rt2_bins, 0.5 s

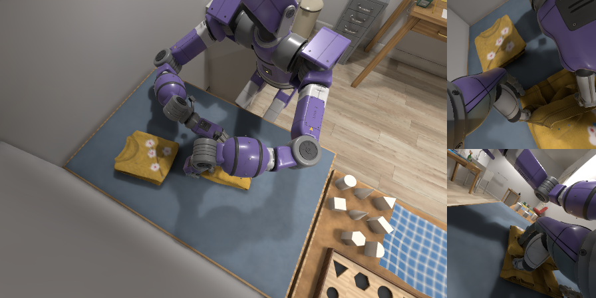R 435 63 45, -9 36 -93, -23 90 37, 36, tips 15 22 124, 21 72 125, 4 73 125, -12 73 122. L 566 100 45, -19 36 -91, -42 81 41, 37, tips 15 -21 124, 21 -73 125, 4 -72 125, -13 -73 122. Base. Camera 713 286 785, -32 -24 -92, -65 76 3

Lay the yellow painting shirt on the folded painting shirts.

0 134 114 146 100 121 128 160 128 128 128 128 128 128 128 128 128 128 128 128 133 114 144 101 113 127 158 128 128 128 128 128 128 128 128 128 128 128 128 128 128 128
